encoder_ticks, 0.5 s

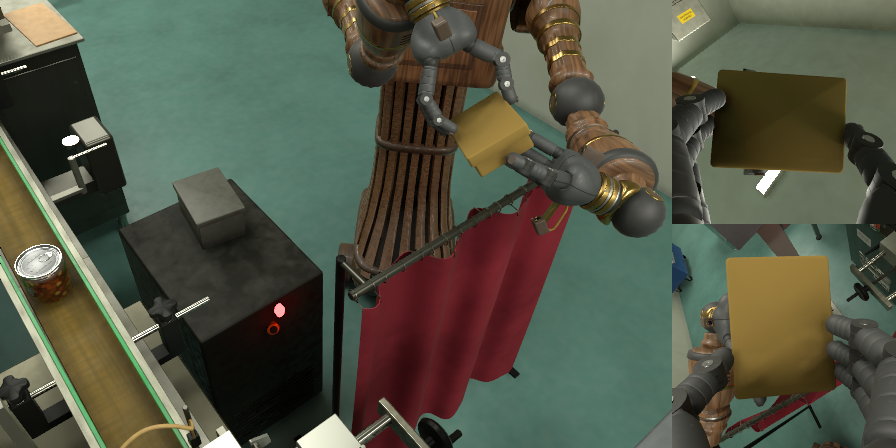R joints 81 -17 68 19 -108 109, 723 34 668, 50 52 -69, 30 -86 -42, 77, tips 0 -51 145, 23 42 146, 0 44 146, -23 50 146. L joints 74 5 27 -64 91 -10, 756 84 630, -2 -92 40, 92 13 36, 105, tips 0 59 146, 23 -55 148, 0 -64 147, -23 -87 141. Torso joints 659. Camera 1470 -81 1171, -70 -7 -71, -12 99 2
2973,1854,2827,2270,825,3288,77,0,-51,145,23,42,146,0,44,146,-23,50,146,2887,2107,2361,1314,3085,1933,105,0,59,146,23,-55,148,0,-64,147,-23,-87,141,659

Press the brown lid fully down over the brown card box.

2952,1850,2859,2262,829,3289,62,0,-40,145,23,41,146,0,41,146,-23,38,146,2887,2107,2362,1315,3084,1934,90,0,45,148,23,-52,148,0,-46,149,-23,-89,140,659
